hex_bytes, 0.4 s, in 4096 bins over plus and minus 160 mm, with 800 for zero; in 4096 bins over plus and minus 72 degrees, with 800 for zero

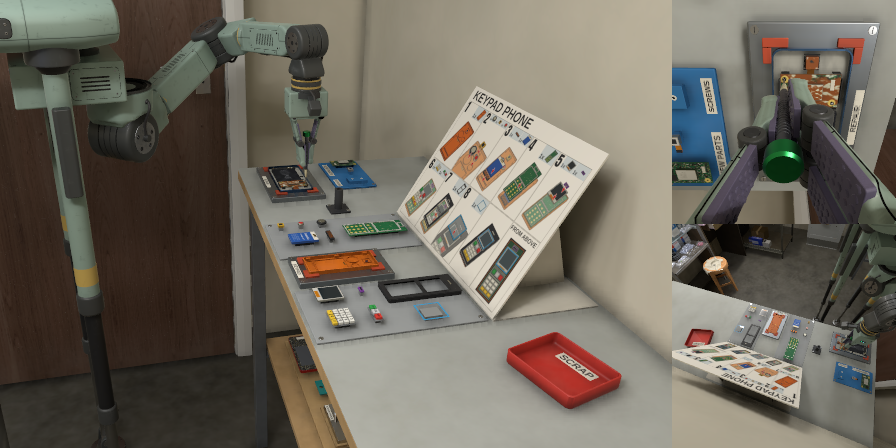R -52 487 1400, 0 100 0, -96 0 -27, 6. Base. Camera 1420, 1 42 91, 100 -3 0

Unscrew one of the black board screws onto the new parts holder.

8218457F57FD800254FF3800800800
